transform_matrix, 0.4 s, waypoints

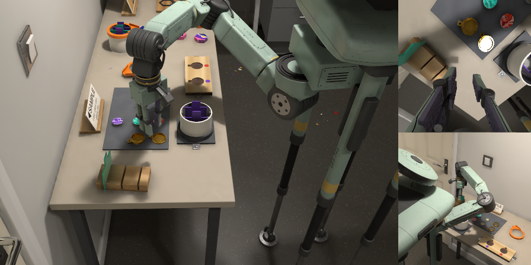R 634 36 145, -1 0 -100, -81 -59 1, 28. Base. Camera 645 861 886, -12 -72 -69, -99 15 2
matrix: 0.588 -0.809 -0.007 0.634 -0.809 -0.588 0.000 0.036 -0.005 0.006 -1.000 0.145; gripper: 0.028
base: 0.000 0.000 0.000

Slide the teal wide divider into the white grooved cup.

matrix: 0.073 -0.997 0.002 0.724 -0.997 -0.073 0.000 0.090 0.000 -0.002 -1.000 0.143
